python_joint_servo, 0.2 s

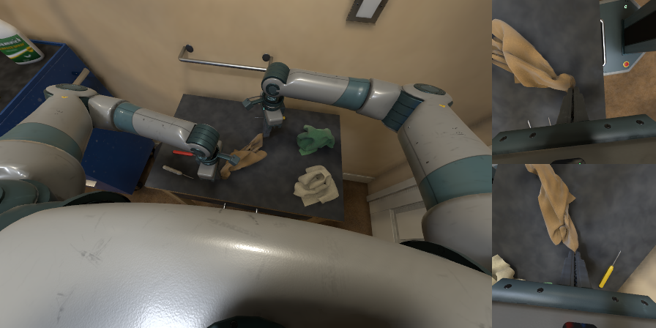R joints 69 17 -89 99 69 -87 -28, 544 -7 848, 0 0 -100, 94 34 0, 2. L joints 60 41 -101 135 52 -86 7, 348 160 802, 0 0 -100, -100 2 0, 2. Torso joints 768. Base. Camera 115 10 1470, 41 6 -91, 15 -99 0
right.servo_j([1.205, 0.305, -1.559, 1.724, 1.210, -1.523, -0.491])
right.gripper.move(0.002)
left.servo_j([1.048, 0.708, -1.760, 2.363, 0.911, -1.507, 0.125])
left.gripper.move(0.002)
torso.move(0.768)
base.move(0.000, 0.000, 0.000)

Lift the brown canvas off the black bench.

right.servo_j([1.239, 0.314, -1.533, 1.787, 1.248, -1.569, -0.450])
right.gripper.move(0.004)
left.servo_j([1.051, 0.732, -1.760, 2.361, 0.912, -1.494, 0.103])
left.gripper.move(0.003)
